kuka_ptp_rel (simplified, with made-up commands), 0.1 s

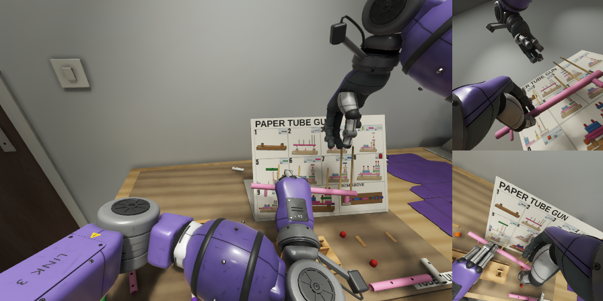R joints 131 34 -70 73 86 -112 39, 547 -182 284, -50 0 -86, 86 0 -50, 27, tips 15 26 124, 24 68 125, 6 68 125, -10 41 66. L joints 97 7 -97 111 -32 -106 88, 533 -94 159, 86 2 -51, -51 -1 -86, 9, tips 15 -34 125, 24 -58 125, 7 -58 125, -10 -42 56. Torso joints 370. Base. Head 7 30. Camera 193 11 454, 86 11 -50, 13 -99 0

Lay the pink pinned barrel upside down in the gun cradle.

R: PTP_REL {A1 -0.66, A2 -1.00, A3 -2.24, A4 -1.59, A5 -0.11, A6 2.74, A7 -0.66}
R: GRIP(27.0)
L: PTP_REL {A1 -2.20, A2 -0.27, A3 0.33, A4 -1.65, A5 -2.85, A6 1.63, A7 -0.23}
L: GRIP(0.0)
